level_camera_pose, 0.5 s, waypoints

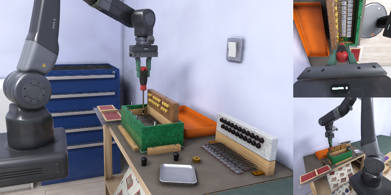R -12 154 1077, 0 100 1, -92 0 -40, 31. Base. Camera 387, 0 23 97, 100 -1 0
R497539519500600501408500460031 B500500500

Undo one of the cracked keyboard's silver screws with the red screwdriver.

R497540519500600501462500407000
